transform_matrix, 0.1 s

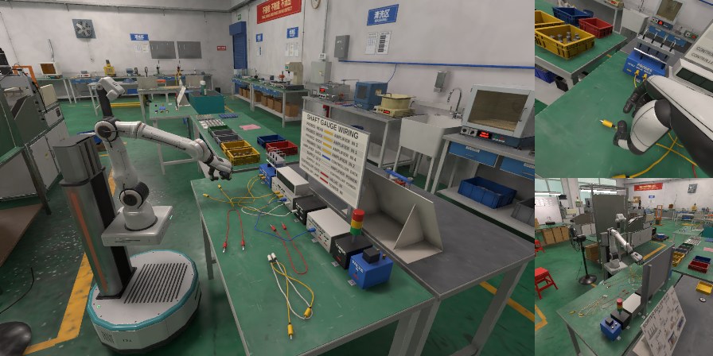R 496 151 888, -12 27 -96, 91 41 0, 9, tips 25 45 154, 25 89 156, 9 62 105, -14 57 94, -30 56 85. Base. Camera 713 -1269 1554, 3 91 -42, 100 -4 0
matrix: -0.393 0.911 -0.123 0.496 0.871 0.412 0.268 0.151 0.295 -0.002 -0.955 0.888; gripper: 0.009; thumb: 0.025 0.045 0.154; index: 0.025 0.089 0.156; middle: 0.009 0.062 0.105; ring: -0.014 0.057 0.094; little: -0.030 0.056 0.085
base: 0.000 0.000 0.000

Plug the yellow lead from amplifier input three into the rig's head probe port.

matrix: -0.389 0.913 -0.123 0.491 0.872 0.408 0.269 0.160 0.296 -0.003 -0.955 0.873; index: 0.025 0.088 0.156; little: -0.030 0.055 0.084
